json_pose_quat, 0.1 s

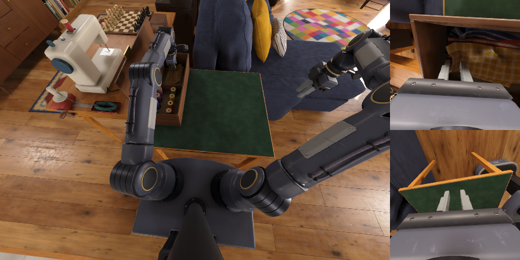R 504 -442 182, 2 20 -98, -100 7 0, 26. L 762 214 76, 31 1 -95, -95 -1 -31, 24. Base. Head 6 64. Camera 35 5 655, 43 4 -90, 10 -99 0
{"right": {"position": [0.504, -0.442, 0.182], "rotation": [0.075, -0.677, 0.729, 0.070], "gripper": 0.026}, "left": {"position": [0.762, 0.214, 0.076], "rotation": [0.111, -0.702, 0.695, -0.108], "gripper": 0.024}, "base": [0.000, 0.000, 0.000], "head": [0.101, 1.122]}

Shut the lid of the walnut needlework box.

{"left": {"position": [0.760, 0.214, 0.098], "rotation": [0.117, -0.701, 0.694, -0.113]}}
